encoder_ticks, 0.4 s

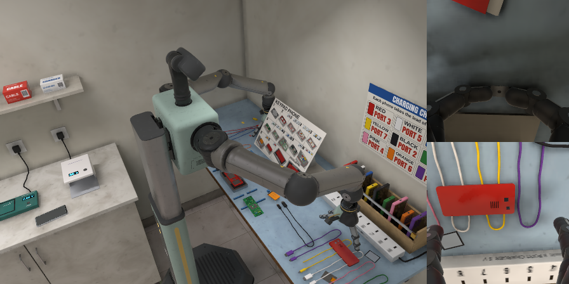R joints 104 74 -125 92 -68 4 17, 455 -523 927, 0 1 -100, 0 100 1, 126, tips 0 -76 145, 23 103 129, 0 74 147, -23 103 129. L joints 83 26 -117 47 -61 20 -67, 652 303 850, -2 -8 -100, 100 -7 -2, 13, tips 0 17 128, 23 -101 131, 0 -13 130, -23 -96 134. Torso joints 813. Base. Camera -286 -1140 2066, 29 75 -59, 90 -43 -10
3234,2893,626,3095,1270,2090,2243,126,0,-76,145,23,103,129,0,74,147,-23,103,129,2994,2340,712,2584,1350,2276,1290,13,0,17,128,23,-101,131,0,-13,130,-23,-96,134,813,0,0,2048

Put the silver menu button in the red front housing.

3234,2893,626,3095,1270,2090,2243,126,0,-75,145,23,102,129,0,74,147,-23,102,129,2996,2346,716,2594,1352,2271,1292,10,0,16,128,23,-99,132,0,-12,130,-23,-95,135,813,0,0,2048
